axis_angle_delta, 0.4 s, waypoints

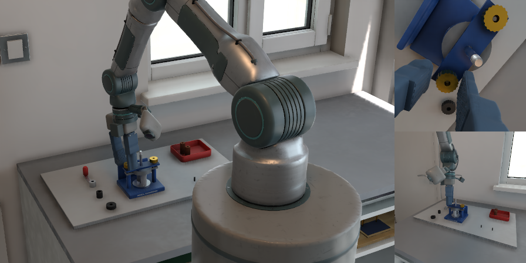R 595 75 107, -13 -5 -99, -93 -34 14, 32. Base. Camera -915 680 977, 80 -43 -43, -47 -88 1

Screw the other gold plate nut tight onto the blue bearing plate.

position: 1.0 -0.9 0.0; rotation: -0.01 0.00 1.00 54.6
base: 0.0 0.0 0.0
